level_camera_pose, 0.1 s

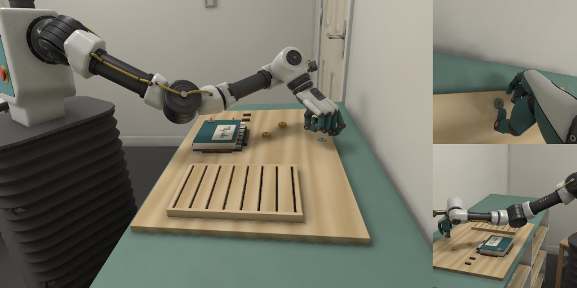R 266 372 792, 0 100 0, 70 0 -71, 19, tips 17 23 106, 17 71 108, 6 43 74, -10 40 66, -22 39 60. Base. Camera 404, -4 43 90, 100 9 0
R566593448500600500570500429019t500500500i500500500m500500500r500500500l500500500 B500500500

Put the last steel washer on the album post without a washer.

R567596448500600500570500429019r500500499
